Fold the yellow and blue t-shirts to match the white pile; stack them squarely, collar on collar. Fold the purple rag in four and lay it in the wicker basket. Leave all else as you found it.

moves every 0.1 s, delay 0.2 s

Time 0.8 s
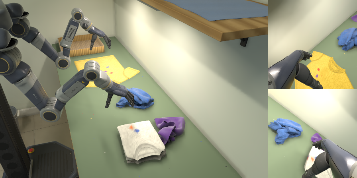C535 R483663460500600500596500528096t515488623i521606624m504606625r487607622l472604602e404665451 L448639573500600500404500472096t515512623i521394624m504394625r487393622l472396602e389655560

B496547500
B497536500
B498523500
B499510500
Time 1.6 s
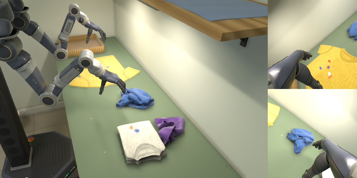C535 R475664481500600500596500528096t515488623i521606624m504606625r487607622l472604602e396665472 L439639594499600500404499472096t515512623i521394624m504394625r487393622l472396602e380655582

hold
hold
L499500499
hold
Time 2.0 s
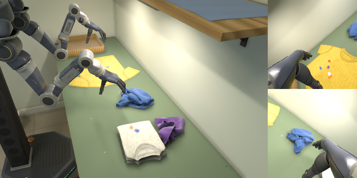C535 R474663482500600500596500528096t515488623i521606624m504606625r487607622l472604602e396665473 L439639595500600500404500472096t515512623i521394624m504394625r487393622l472396602e380655582

hold
R492499510500496500500t500503501i500497501m500497500r500497500l500498501 L506502498500502500500t500497501i500503501m500503500r500503500l500502501
R483499521500492500500t500511501i500489501m500488500r500488500l500491504 L515505495500505500500t500489501i500511501m500512500r500512500l500509504
R476500530500489500500t500512501i500489501m500488500r500488500 L523509492500508500500t500488501i500511501m500512500r500512500
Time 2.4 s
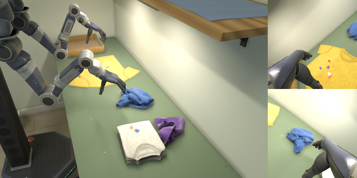C535 R473663483500600500595500531096t515488623i521605624m504606625r487606622l472604603e395666473 L440639594499600500404499473096t515512623i521395624m504394625r487394622l472396603e380655582

R471501537500486500500t500512500i500488500m500488500r500489500 L529512491500510500500t500488500i500512500m500512500r500512500
R470502540500484500500t500511500i500489500m500488500r500488500l501493503 L531514490500512499500t500489500i500511500m500512500r500512500l501507503
R471503539500483500500t500512500i500489500m500488500r500488500l501486503 L530515490500512499500t500488500i500511500m500512500r500512500l501514503
R472504537500483500500t500513500i500489500m500488500r500488500 L528516490500511499500t500487500i500511500m500512500r500512500
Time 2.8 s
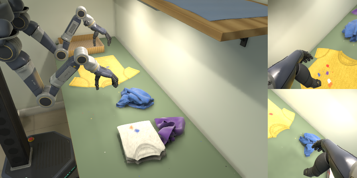C535 R462664499500600499587500550071t515504624i521589626m504590625r488591622l472594607e389668474 L453645590499600500401499488071t515496624i521411626m504410625r488410622l472405607e382654581

R473504535501484500500t500504500i500499500m500499500r500495500l500493501 L527517491500511499500t500496500i500501500m500501500r500505500l500507501
R475505532501484500500t501517498i500492499m500496499r500496500l500496500 L526517491500511499500t501483498i500508499m500504499r500504500l500504500
R476506531500483500500t500503500i500496500m500496500r500497500 L525518491500511499500t500497500i500504500m500504500r500503500
R477506530500483500500t500502500i500497500m500498500 L523519492500511499500t500498500i500503500m500502500
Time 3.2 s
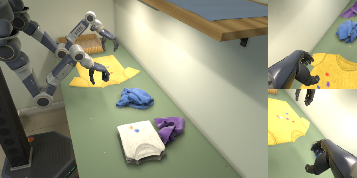C535 R450666515500600500571500570051t515516624i521581626m504582625r488580622l473582609e384670474 L465653586499600500400499505051t515484624i521419626m504418625r488420622l473418609e384652580

R479507529500484501500t499495500i500500501m500498500 L522519492500512499500t499505500i500500501m500502500
R480508527501484501500t500497500i500499500m500499500 L521519492500512499500i500501500m500501500
R482508525501484500500i500499500 L520521492500511499500t500501500i500501500
R484508523500484500500 L519521493500511499500
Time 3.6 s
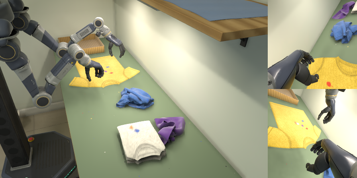C535 R441670528500600500551500586045t515517624i521577626m504578625r488577622l473580609e382670475 L476662583499600500403499523045t515483624i521423626m504422625r488423622l473420609e387650581

R485509522500484500500 L517521493500511499500
R486510521501485500500 L516521494500511499500
R488511518501487500500 L515522494500510499500
R489515517500489500500 L513523494500507499500
